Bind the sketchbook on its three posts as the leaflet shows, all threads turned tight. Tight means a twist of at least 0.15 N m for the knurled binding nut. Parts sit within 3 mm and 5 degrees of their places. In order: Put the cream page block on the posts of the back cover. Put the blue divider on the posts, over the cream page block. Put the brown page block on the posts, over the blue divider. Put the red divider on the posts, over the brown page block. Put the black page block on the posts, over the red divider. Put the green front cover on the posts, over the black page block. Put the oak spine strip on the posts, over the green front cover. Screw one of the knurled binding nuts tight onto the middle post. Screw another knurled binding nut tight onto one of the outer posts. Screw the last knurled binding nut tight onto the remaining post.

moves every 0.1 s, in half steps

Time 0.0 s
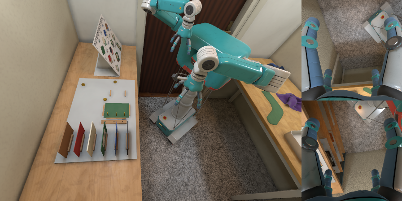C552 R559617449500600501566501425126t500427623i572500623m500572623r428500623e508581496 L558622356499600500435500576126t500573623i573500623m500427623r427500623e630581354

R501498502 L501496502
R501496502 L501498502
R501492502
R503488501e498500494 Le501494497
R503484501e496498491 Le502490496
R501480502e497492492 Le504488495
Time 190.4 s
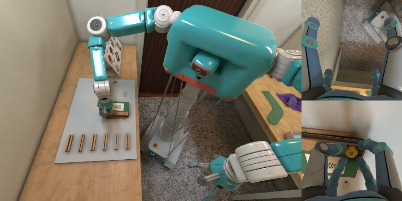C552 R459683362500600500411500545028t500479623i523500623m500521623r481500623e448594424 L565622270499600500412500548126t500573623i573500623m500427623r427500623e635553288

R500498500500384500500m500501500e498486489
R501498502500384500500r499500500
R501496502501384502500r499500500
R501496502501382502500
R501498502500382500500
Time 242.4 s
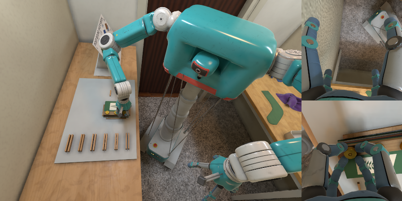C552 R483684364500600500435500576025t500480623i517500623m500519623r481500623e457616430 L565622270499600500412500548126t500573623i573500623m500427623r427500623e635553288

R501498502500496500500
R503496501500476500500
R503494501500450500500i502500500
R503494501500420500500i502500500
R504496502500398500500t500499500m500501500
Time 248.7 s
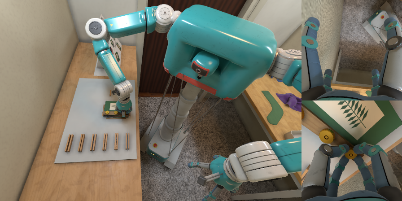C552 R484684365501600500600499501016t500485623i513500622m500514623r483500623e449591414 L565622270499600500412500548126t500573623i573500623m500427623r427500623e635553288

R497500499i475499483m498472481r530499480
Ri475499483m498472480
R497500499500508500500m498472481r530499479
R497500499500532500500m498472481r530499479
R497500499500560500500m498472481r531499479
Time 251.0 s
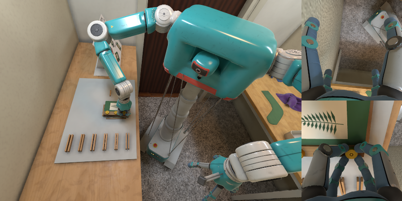C552 R484684364500600499575499434019t500483623i516500623m500516623r483500623e449595418 L566622270499600500412500548126t500573623i573500623m500427623r427500623e635553288

Rt500496500i502500500m500503500r496500500
Ri502500499r497500500
Rt500498500m500502500
Ri502500499m500502500
Ri501500500m500502500
R501498502
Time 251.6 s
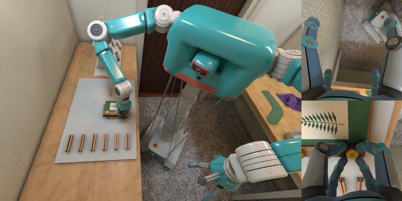C552 R483684365500600499575500434026t500479623i519500622m500519622r480500623e449596418 L565622270499600500412500548126t500573623i573500623m500427623r427500623e635553288

R501494502500494500500m500502501
R501488502500486500500
R496480501500466500500i501500500m500502500
R490476499501442502500t500499500i502500501m500501500e493468490
R480482499501422502500
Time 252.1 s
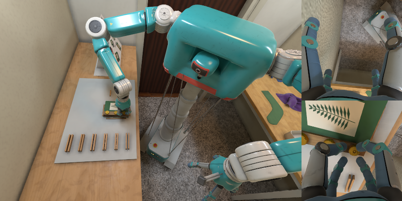C552 R482681364500600500592500462029t500479623i520500622m500521623r479500623e448591417 L565622270499600500412500548126t500573623i573500623m500427623r427500623e635553288

R473490499500410500500
R467496498500406500500
R467498498501404502500
R470498498501406502500
R473500499500410500500
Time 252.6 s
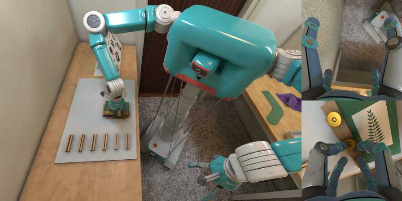C552 R473680364500600500589500546030t500479623i521500623m500521623r479500623e447585416 L565622270499600500412500548126t500573623i573500623m500427623r427500623e635553288

R481508501500424500500
R490514499500442500500
R498514501501466502500
R500508500500486500500
R501502502500496500500i501500500
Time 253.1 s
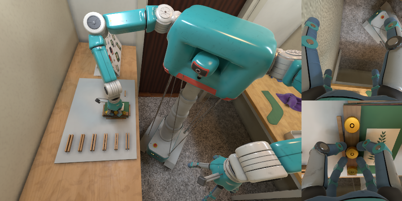C552 R471684363500600500566500575030t500479623i521500623m500521623r479500623e447585415 L565622270499600500412500548126t500573623i573500623m500427623r427500623e635553288

hold
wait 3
Rt500504500i496500500m500496500r503500500
R501498502r504500500
Rt500504500i496500500m500495500r504500500
R500500500500506500500t500504500i495500500m500495500r504500500
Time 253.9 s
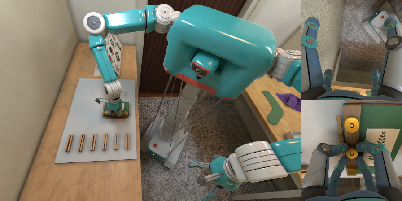C552 R471684364500600500566500575024t500482623i519500623m500519623r481500623e447585415 L565622270499600500412500548126t500573623i573500623m500427623r427500623e635553288

R498500501500532500500t500504500i495500500m500495500r504500500
R499498503500558500500t500504500i495500500m500500499r505500500
R501500502498572501500t500503498i495500497m500494497r506500497
R501500502498570501500t500511493i484500490m500482490r518500490e501506504
R501500502499544498500t500518489i474500482m500471482r527500482
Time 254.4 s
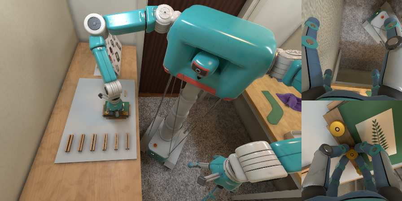C552 R471684364500600500594500535018t500485623i516500623m500516623r484500623e447587416 L565622270499600500412500548126t500573623i573500623m500427623r427500623e635553288

Rt500520488i472500481m500471481r528500480
R500496500500504500500i473500482
Rr527500481
hold
R501496502500502500500
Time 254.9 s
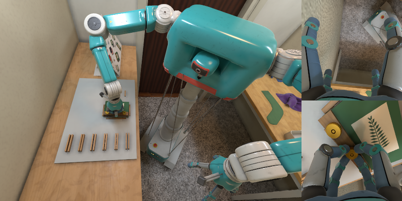C552 R471684364500600500596500528016t500486622i515500622m500515622r485500622e447587416 L565622270499600500412500548126t500573623i573500623m500427623r427500623e635553288

R501498502498516501500
R501498502498528501500
R501498502500522500500
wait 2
Rt500514492i479500488m500479488r521500488
Rt500505498i492500497m500492497r508500497
Rt500499500i501500500m500501500r499500500
Rt500498500i502500500m500502500r498500500
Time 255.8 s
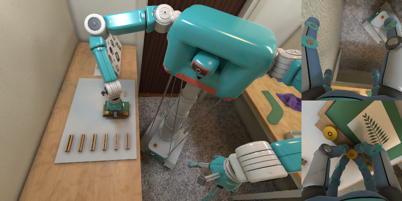C552 R471684364500600500599500515018t500484623i516500623m500516623r484500623e447588417 L565622270499600500412500548126t500573623i573500623m500427623r427500623e635553288

Rt500497500i503500500m500503500r497500500
Rt500496500i504500500m500504500r496500500
Rt500493500i506500500m500507500r494500500
Rt500493500m500508501
Rt500493500m500508501
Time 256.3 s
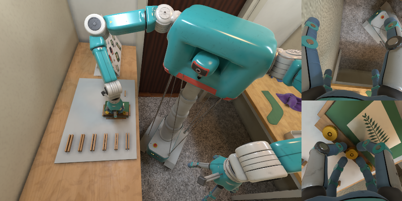C552 R471684364500600500599500515030t500478622i522500623m500521622r478500623e447588417 L565622270499600500412500548126t500573623i573500623m500427623r427500623e635553288

Rt500495500
R501496502t500499501m500506502
R501494502t500502500i497500499m500499500r504500499
R500492500t500508498i489500496m500489497r511500496
R498482501t500513495i482500492m500480492r518500492
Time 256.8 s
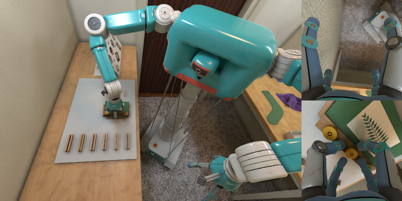C552 R471684364500600500599500515033t500477622i521500622m500523622r480500622e447588417 L565622270499600500412500548126t500573623i573500623m500427623r427500623e635553288

R499468503i484500492m500482492r516500492
R499454510t500502499i497500498m500495497r503500498
R497442517t500487503i516500505m500516504r483500505
R495432522t500478504i528500507m500527506r472500507
R494428528t500481504i525500506m500525506r474500506
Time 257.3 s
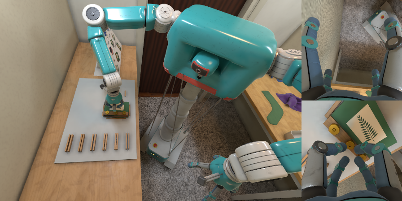C552 R470671366500600500599500515032t500475622i520500620m500521620r480500621e445579423 L565622270499600500412500548126t500573623i573500623m500427623r427500623e635553288

R494430528t500488502m500516503
R495438525i508500501
R495454518r497500500
R497470514
R500484507
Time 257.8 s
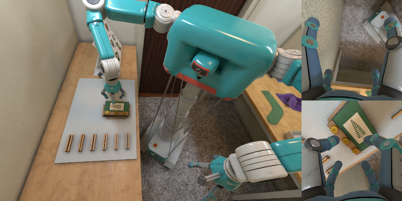C552 R469657372500600500599500515060t500463624i536500623m500536623r463500623e445570431 L565622270499600500412500548126t500573623i573500623m500427623r427500623e635553288

hold
hold
hold
hold
hold
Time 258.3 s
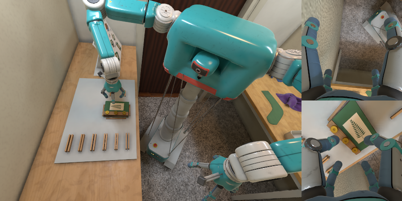C552 R469657372500600500599500515060t500463624i536500623m500536623r463500623e445570431 L565622270499600500412500548126t500573623i573500623m500427623r427500623e635553288

hold
hold
hold
hold
hold
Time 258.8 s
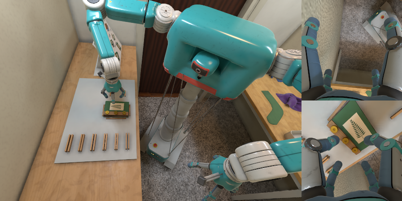C552 R469657372500600500599500515060t500463624i536500623m500536623r463500623e445570431 L565622270499600500412500548126t500573623i573500623m500427623r427500623e635553288

done
